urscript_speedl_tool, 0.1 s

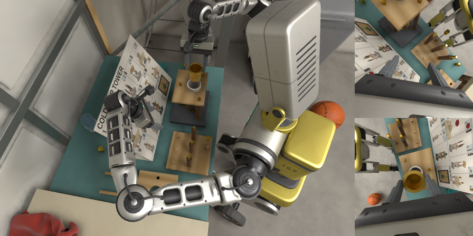R 39 667 555, -5 97 -25, -98 0 20, 56. L -117 744 382, 42 88 20, 42 0 -91, 76. Base. Camera 971, -4 89 45, 100 5 0

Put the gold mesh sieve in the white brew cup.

speedl(in_tool([0.004, 0.000, 0.043, -0.01, -0.01, 0.09]), a=5) # right
rq_move(148) # right
speedl(in_tool([0.000, 0.000, 0.000, 0.00, 0.00, 0.00]), a=5) # left
rq_move(79) # left
set_base([0.000, 0.000, 0.00])
